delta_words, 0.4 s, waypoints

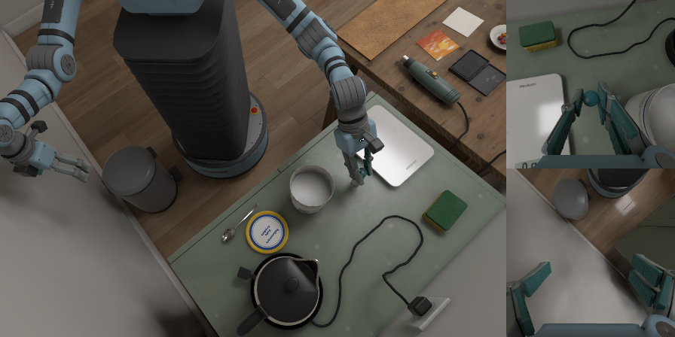R -565 744 296, 0 100 0, 100 0 -9, 120. L 212 779 288, 26 85 -46, -87 0 -49, 24. Camera 874, -8 93 37, 100 8 0

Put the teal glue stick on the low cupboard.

R right 0 L right 0 open 24
